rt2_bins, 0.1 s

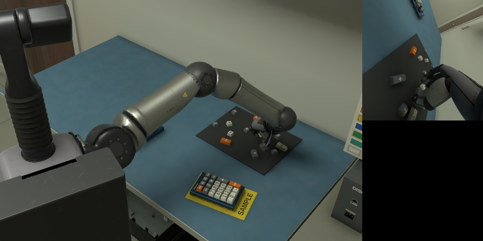R 141 -686 845, 6 -29 -96, 99 15 2, 8, tips 15 25 90, 15 54 92, 5 36 62, -8 33 55. Base. Camera -682 65 1787, 68 -38 -62, -48 -88 1

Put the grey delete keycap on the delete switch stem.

0 123 122 125 125 128 118 229 128 128 128 128 128 128 128 128 128 128 128 128 128 128 128
